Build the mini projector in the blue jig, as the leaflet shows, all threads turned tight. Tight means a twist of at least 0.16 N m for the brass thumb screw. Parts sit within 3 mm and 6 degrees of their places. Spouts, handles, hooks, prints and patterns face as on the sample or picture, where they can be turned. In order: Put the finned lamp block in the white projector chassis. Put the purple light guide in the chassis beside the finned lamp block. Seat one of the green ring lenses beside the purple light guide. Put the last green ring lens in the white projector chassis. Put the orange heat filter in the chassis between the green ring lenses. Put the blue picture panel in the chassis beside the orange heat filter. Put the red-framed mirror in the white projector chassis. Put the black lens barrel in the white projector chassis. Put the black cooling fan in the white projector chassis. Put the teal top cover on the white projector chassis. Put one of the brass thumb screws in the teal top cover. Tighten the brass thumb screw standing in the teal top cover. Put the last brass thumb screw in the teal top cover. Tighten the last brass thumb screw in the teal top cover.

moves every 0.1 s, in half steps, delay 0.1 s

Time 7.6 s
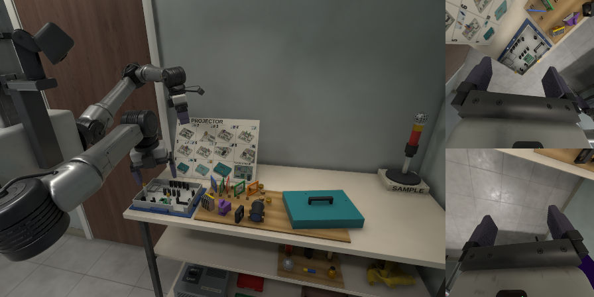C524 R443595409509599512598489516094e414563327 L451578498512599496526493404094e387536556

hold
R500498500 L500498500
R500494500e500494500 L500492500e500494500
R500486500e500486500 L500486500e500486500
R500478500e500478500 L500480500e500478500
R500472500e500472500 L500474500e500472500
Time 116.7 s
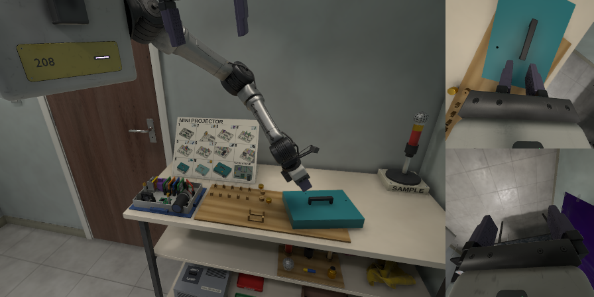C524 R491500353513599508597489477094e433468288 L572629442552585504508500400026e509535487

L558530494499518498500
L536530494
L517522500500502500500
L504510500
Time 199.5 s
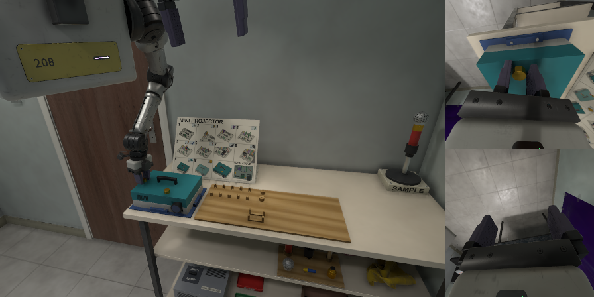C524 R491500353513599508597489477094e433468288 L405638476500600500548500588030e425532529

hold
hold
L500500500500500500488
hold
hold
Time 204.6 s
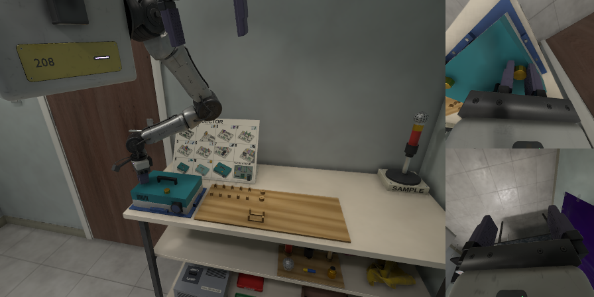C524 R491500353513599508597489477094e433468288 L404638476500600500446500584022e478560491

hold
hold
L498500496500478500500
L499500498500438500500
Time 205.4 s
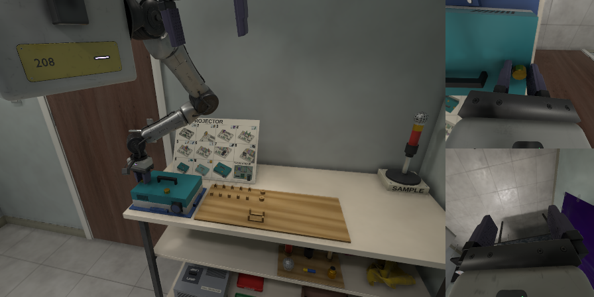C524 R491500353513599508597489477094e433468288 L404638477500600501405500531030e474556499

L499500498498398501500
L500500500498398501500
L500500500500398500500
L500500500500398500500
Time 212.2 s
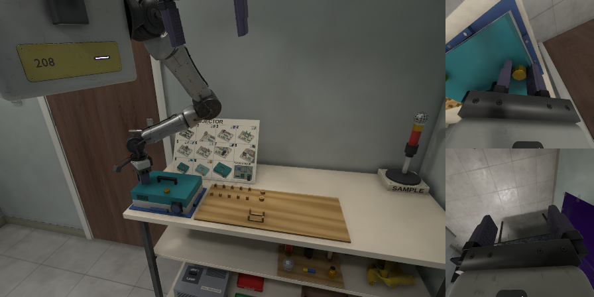C524 R491500353513599508597489477094e433468288 L404638476500600500433500574030e477559493

L501500502500406500500
L501500502500398500500
L502500499499398498500
L500500500499398498500
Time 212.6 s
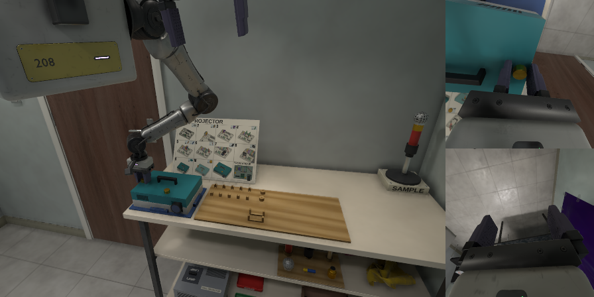C524 R491500353513599508597489477094e433468288 L404638476500600500401500511030e472554503

L500500500500398500500
L500500500498398501500
L500498500497398499500
L500498500500398500500
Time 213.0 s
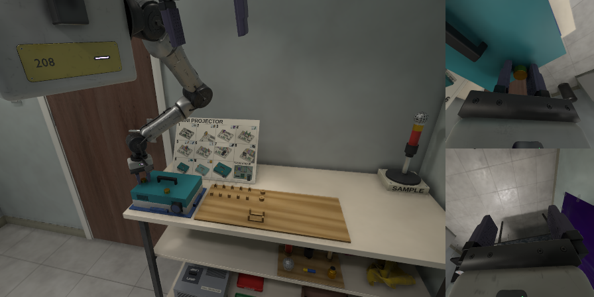C524 R491500353513599508597489477094e433468288 L405638477500600500420500439030e465550511

L499500498500398500500e475486523
L500500500500398500500
L500500500500398500500
L501500502500398500500
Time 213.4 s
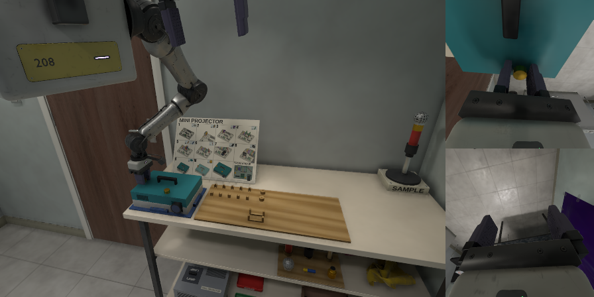C524 R491500353513599508597489477094e433468288 L404638476500600500475500403030e461548515

L500500500499400498500
L500500500499398498500
L497500499500398500500
L500500500500398500500
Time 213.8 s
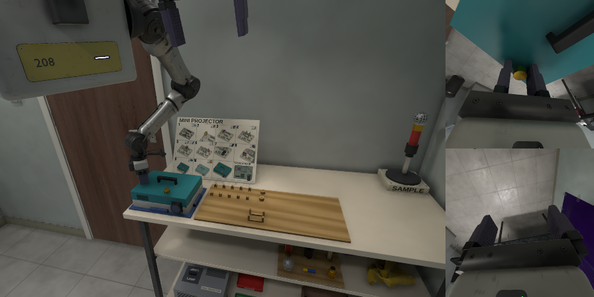C524 R491500353513599508597489477094e433468288 L404638476500600500557500418030e451543522

L500500500500398500500e464484517
L500500500500398500500
L500500500499398498500
L498500501499398498500
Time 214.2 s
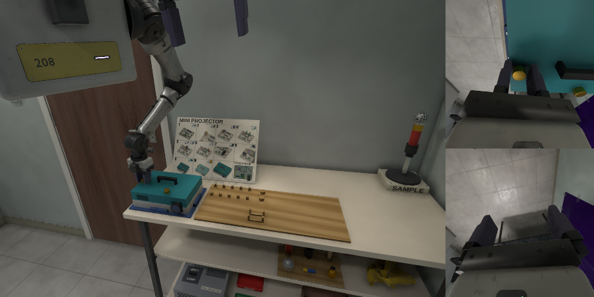C524 R491500353513599508597489477094e433468288 L405638476500600500598500479030e443539525

L498500501500420500500
L500500500500462500500
hold
hold
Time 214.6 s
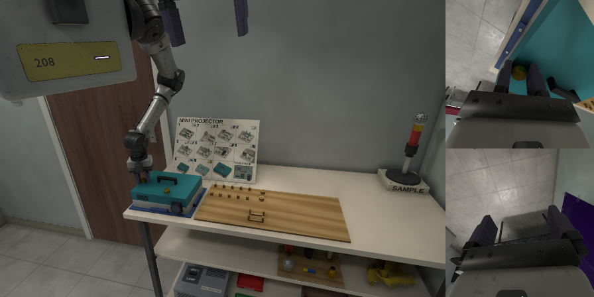C524 R491500353513599508597489477094e433468288 L404638477500600500599500516030e437537527

hold
L500500500500500500488
hold
hold
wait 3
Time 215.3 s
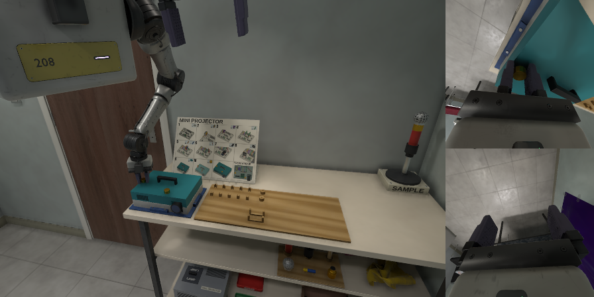C524 R491500353513599508597489477094e433468288 L404638477500600500599500516022e437537527

hold
L500500500500500500493
L500500500500524500504
L500500500500564500500e539516490
L500500500500592500500
L500500500500600500500
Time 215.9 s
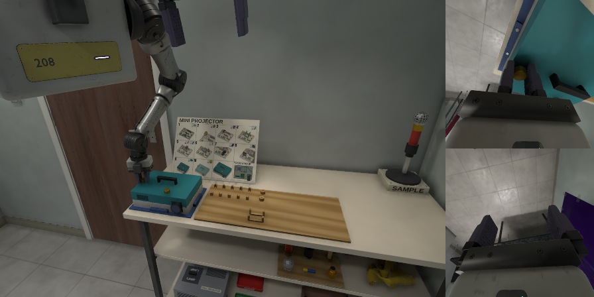C524 R491500353513599508597489477094e433468288 L404638477500600500600500494022e441538526

L500500500500602500500
L500500500500602500500
L500500500500602500500
L498500501500602500500
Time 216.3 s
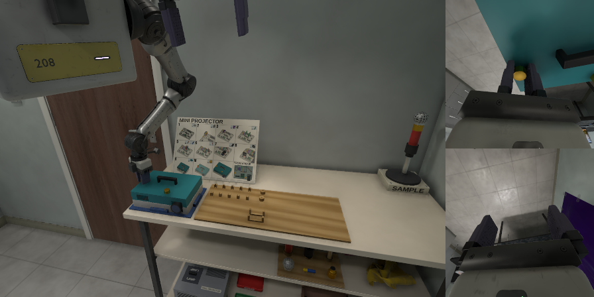C524 R491500353513599508597489477094e433468288 L405638476501600500561500421022e452543521

L498500501500604500500
L498500501500604500500e539518473
L498500501502602499500
L499500503502602499500
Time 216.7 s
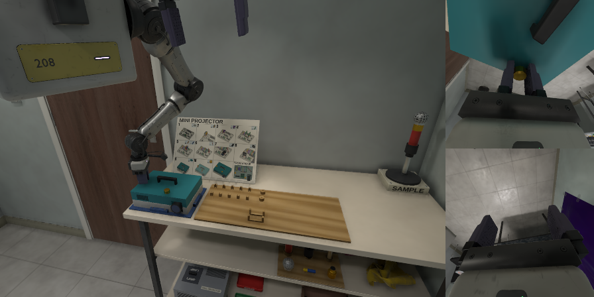C524 R491500353513599508597489477094e433468288 L405638476500600499498499400022e458546517

L499500503502602499500
L499500503502602499500
L499500503502602499500
L500500504502602499500
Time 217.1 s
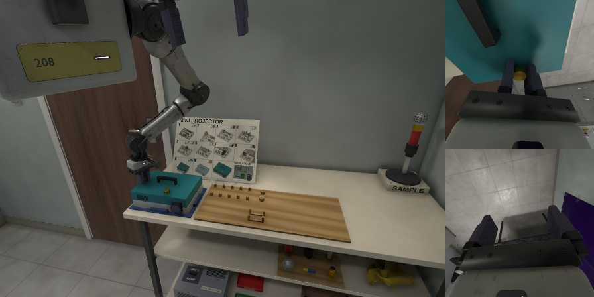C524 R491500353513599508597489477094e433468288 L405638476500600499424500436022e466550510

L500500504502602499500
L500500504502602499500e529522460
L500500504502602499500
L500500504501602497500
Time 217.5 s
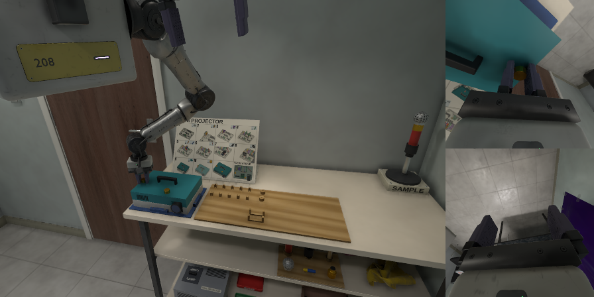C524 R491500352513599508597489477094e433468288 L404639476500600499400500497022e471554505

L502500504501602497500
L502500504501602497500
L502500506501580497500
L504500505501540497500
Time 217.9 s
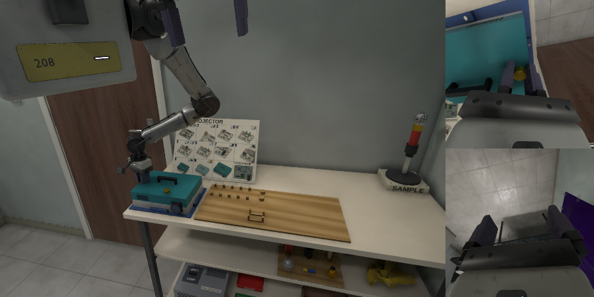C524 R491500352513599508597489477094e433468288 L404639476499600500425500567022e476558495

hold
hold
L501500502500500500500
hold
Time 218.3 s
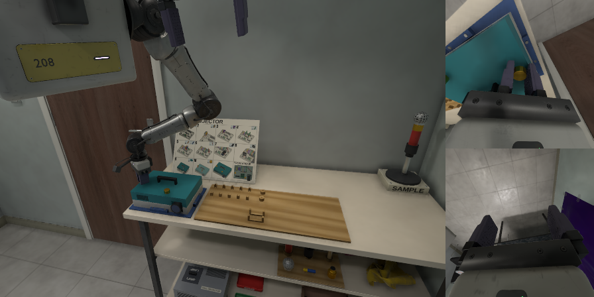C524 R491500352513599508597489477094e433468288 L404639476499600500439500579022e477559492

hold
hold
L501500502500500500500
hold
hold
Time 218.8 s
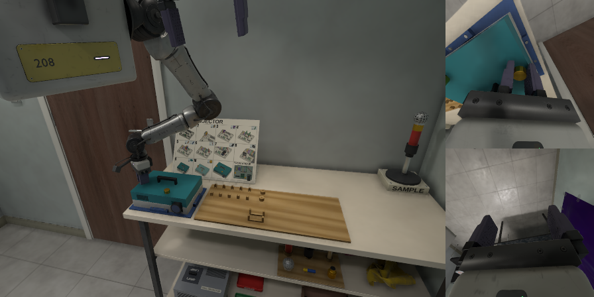C524 R491500353513599508597489477094e433468288 L404639476499600500440500580022e478559492

hold
L501500502500498500510
L501500502500498500508
hold
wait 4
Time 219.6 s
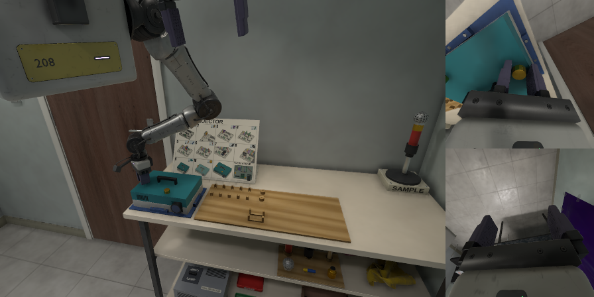C524 R491500353513599508597489477094e433468288 L404638477499600500440500580030e478559492

L499500498499470498500
L500500500499428498500
L502500504500404500500
L503500501500398500500
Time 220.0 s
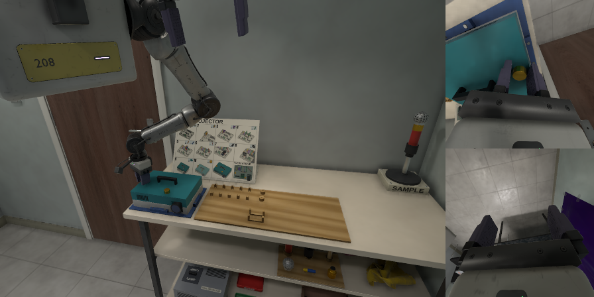C524 R491500353513599508597489477094e433468288 L404639476500600500422500563030e475558496

L502498499500398500500
L500498500500398500500
L501500502499398498500
L499500498499398498500
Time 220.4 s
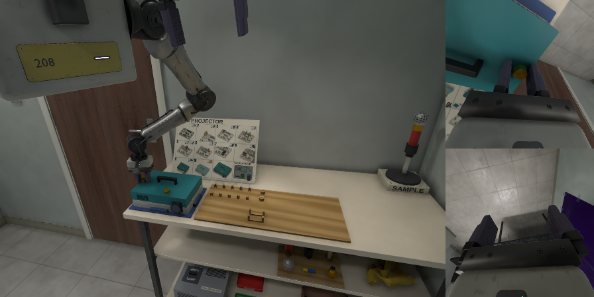C524 R491500353513599508597489477094e433468288 L405638477500600500400500491030e470553506

L500500500500398500500
L500500500498398501500
L500500500497398499500
L498500501500398500500e472486522
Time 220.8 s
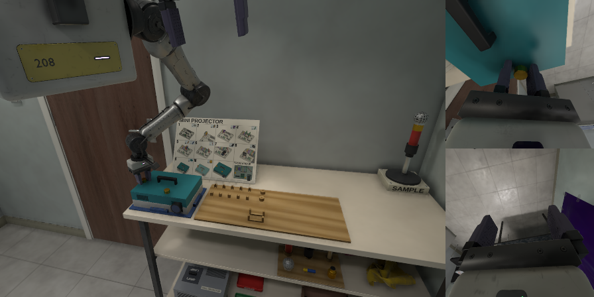C524 R491500353513599508597489477094e433468288 L405638476500600500441500419030e462548515

L500500500500398500500
L502500499500398500500
L498500501500398500500
L498500501500398500500
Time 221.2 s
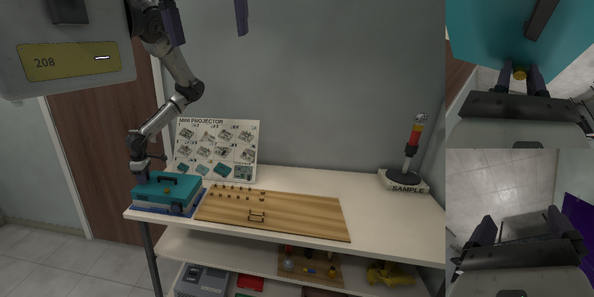C524 R491500353513599508597489477094e433468288 L405639476500600500514500401030e455545519

L500500500499398498500
L500500500499398498500
L499500498500398500500e464484517
L500500500500398500500
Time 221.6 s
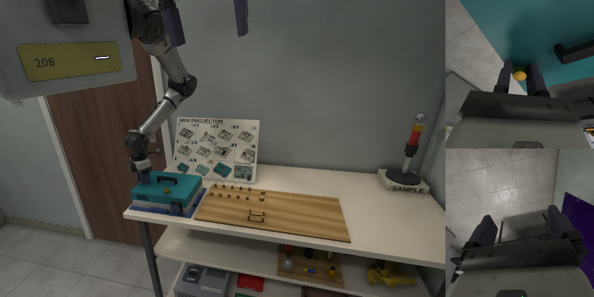C524 R491500353513599508597489477094e433468288 L404639476500600500578500438030e447541524

L500500500500398500500
L498498501500400500500
L500498500500426500500
L500500500499466498500
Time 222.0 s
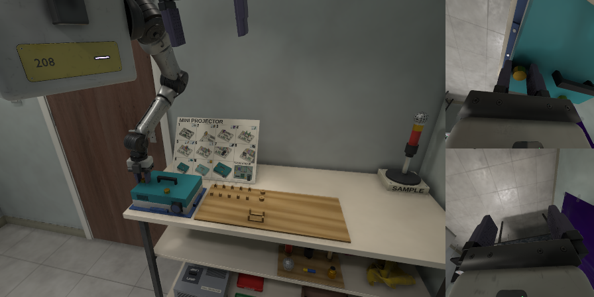C524 R491500353513599508597489477094e433468288 L404638476500600500600500506030e438537527

hold
L500500500500500500500
hold
L502500499500500500488
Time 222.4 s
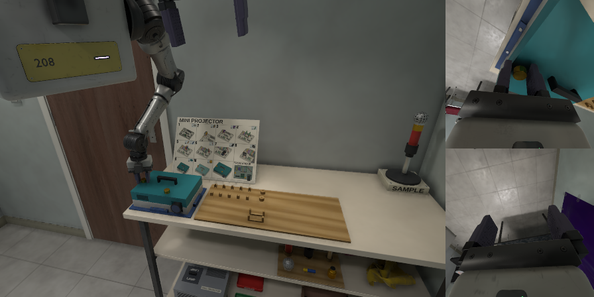C524 R491500353513599508597489477094e433468288 L404638477500600500599500515030e437537527

hold
hold
hold
hold
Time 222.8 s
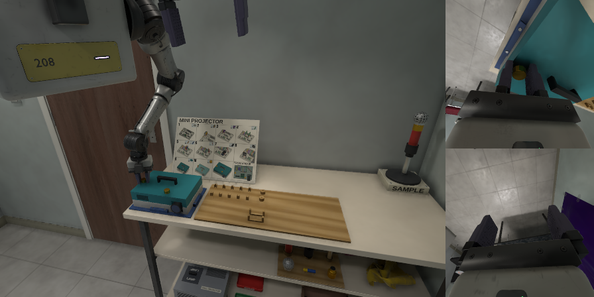C524 R491500353513599508597489477094e433468288 L404638476500600500599500515023e437537527

L500500500500500500493
hold
L500500500500528500500
L500500500500568500500e541516490
L500500500500594500500
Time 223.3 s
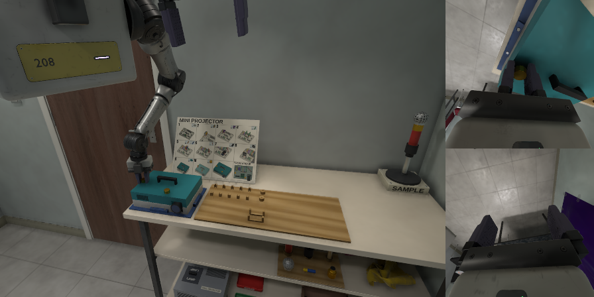C524 R491500353513599508597489477094e433468288 L404638476500600500600500500022e438537527

L500500500500602500500
L500500500500602500500
L500500500500602500500
L500500500500602500500
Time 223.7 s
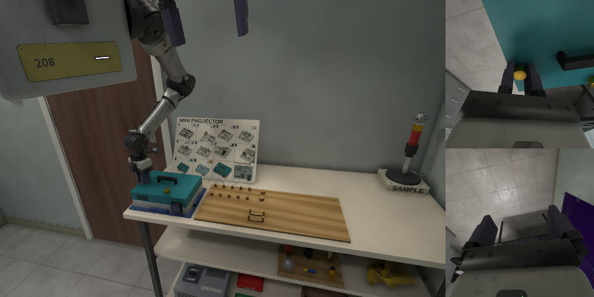C524 R491500353513599508597489477094e433468288 L404638476500600500566500425021e450542522

L500500500500602500500
L500500500500602500500
L498500501500602500500
L499500503502602499500e536520472
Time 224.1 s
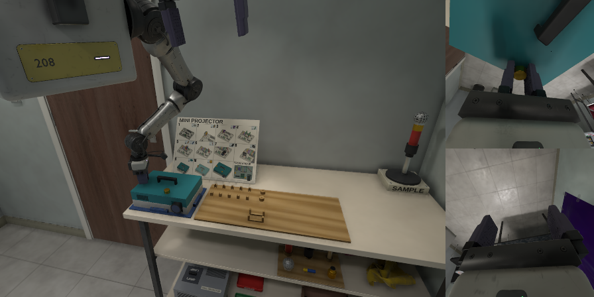C524 R491500353513599508597489477094e433468288 L405638476500600500505500400021e456545519

L499500503502602499500
L499500503502602499500
L499500503502602499500
L499500503502604499500
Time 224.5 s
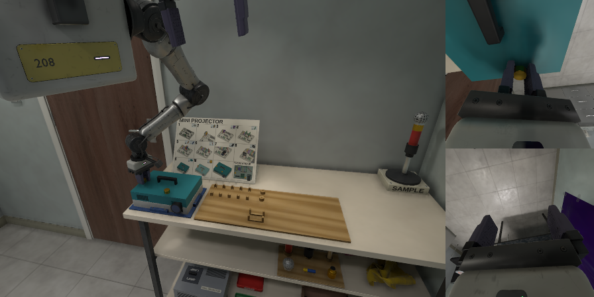C524 R491500353513599508597489477094e433468288 L405638476500600499435500424022e463549513

L499500503502604499500
L500500504502604499500
L500500504502606499504
L501500502502606499500
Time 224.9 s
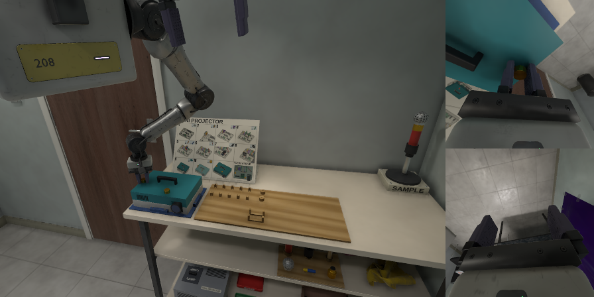C524 R491500353513599508597489477094e433468288 L404639476500600500400500498022e470553505

L501500502500606500500e530522451
L500500500500608500500
L499500498500608500500
L499500498500580500500
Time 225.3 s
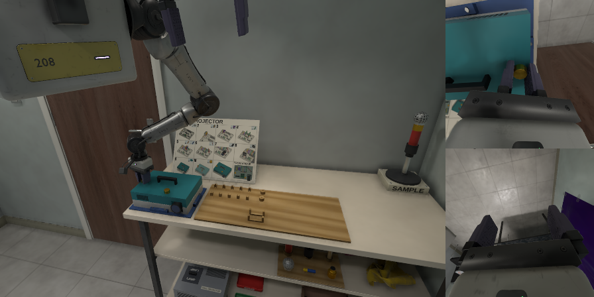C524 R491500353513599508597489477094e433468288 L405638477501600500426501568023e476558495

L498500501500538500500
hold
hold
L498500501500504500510
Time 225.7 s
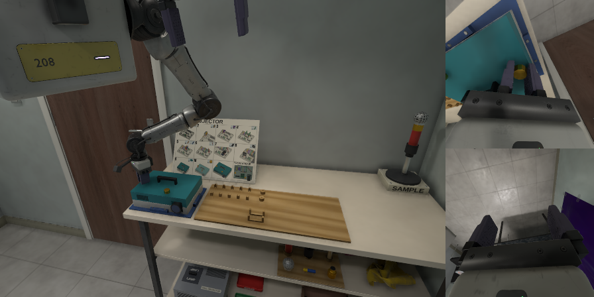C524 R491500353513599508597489477094e433468288 L405638476500600500438501578022e477559493

L498500501500504500509
hold
hold
hold
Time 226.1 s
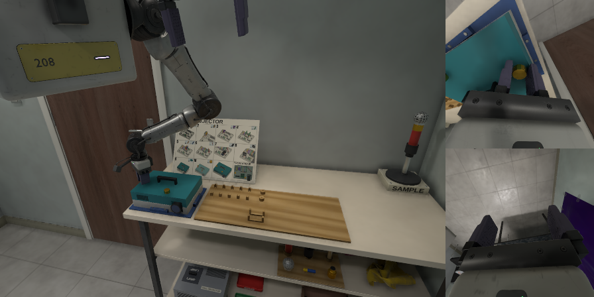C524 R491500353513599508597489477094e433468288 L404638477500600500439500579031e477559493

hold
L502500499500490500500
L502500499500456500500
L500500500500424500500
L499500503500410500500
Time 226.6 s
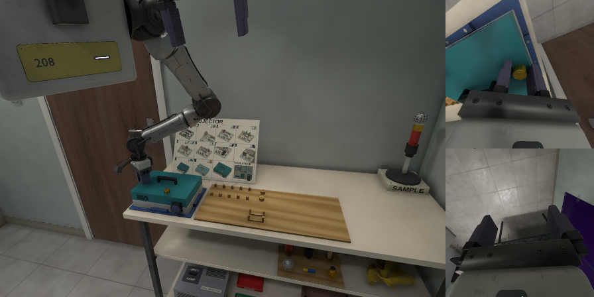C524 R491500353513599508597489477094e433468288 L405639476500600500429501570031e477558495

L500500500500406500500
L500500500500406500500
L500500500500406500500
L500500500500408500500
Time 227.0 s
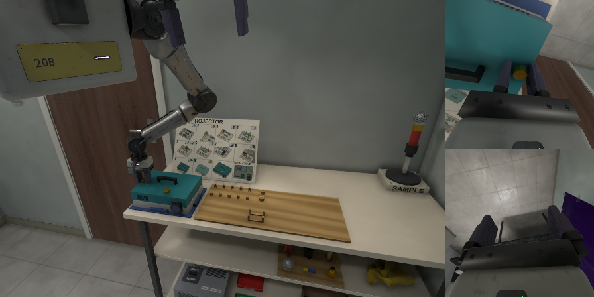C524 R491500353513599508597489477094e433468288 L404639476500600500400500500031e470553506

L500500500497408499500
L500500500499406498500
L499500503500406500500
L499500498498406501500
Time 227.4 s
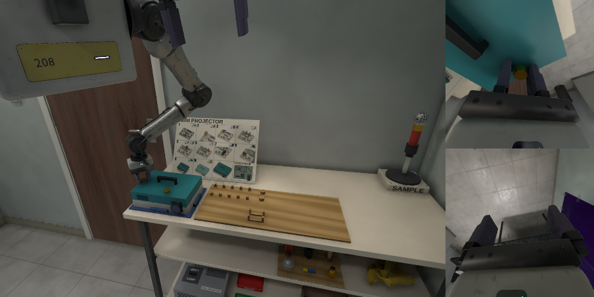C524 R491500353513599508597489477094e433468288 L405639477501600500418501443031e465550511

L500500500500416500500e480488519
L500500500500450500500
hold
L500500500500498500500
